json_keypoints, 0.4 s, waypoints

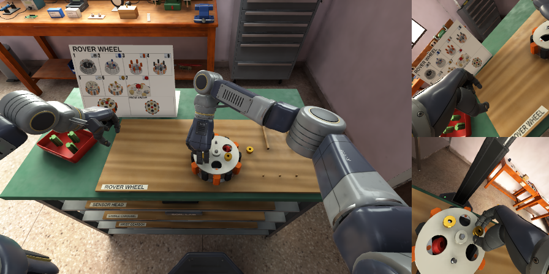R 453 5 97, 0 0 -100, -98 22 0, 21, tips 16 29 124, 25 64 125, 6 66 125, -10 42 56, -22 41 51. L 474 296 173, 0 0 -100, -96 26 0, 23, tips 15 -20 125, 15 -73 126, 7 -44 74, -10 -40 66, -21 -39 60. Base. Head 0 52. Camera 109 3 639, 61 0 -79, 0 -100 0
{"right": {"points": [453.0, 5.0, 217.1, 472.5, 0.2, 97.0, 432.6, 9.2, 97.1], "thumb": [15.5, 29.2, 124.1], "index": [24.6, 64.5, 124.8], "middle": [6.3, 65.7, 125.1], "ring": [-10.4, 42.1, 56.4], "little": [-21.8, 41.4, 51.3]}, "left": {"points": [474.0, 296.1, 293.4, 453.1, 302.1, 173.4, 495.1, 290.6, 173.4], "thumb": [14.7, -20.0, 124.6], "index": [14.9, -73.4, 125.7], "middle": [6.5, -43.6, 73.8], "ring": [-9.5, -40.1, 66.1], "little": [-21.2, -38.9, 59.9]}, "base": [0.0, 0.0, 0.000], "head": [0.002, 0.907]}

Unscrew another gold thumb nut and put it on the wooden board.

{"right": {"points": [453.4, 4.3, 216.4, 462.6, -17.7, 96.4, 442.5, 25.4, 96.4], "thumb": [15.8, 26.6, 124.0], "index": [24.6, 67.6, 124.7], "middle": [6.3, 68.8, 125.1], "ring": [-10.5, 41.7, 57.3], "little": [-21.1, 40.5, 52.0]}, "left": {"points": [474.3, 295.0, 293.6, 453.5, 301.0, 173.6, 495.2, 289.7, 173.6], "thumb": [14.9, -20.1, 124.6], "index": [14.5, -73.2, 125.8], "middle": [6.4, -42.9, 73.7], "ring": [-9.6, -40.1, 65.7], "little": [-20.6, -38.9, 60.0]}, "head": [0.003, 0.907]}
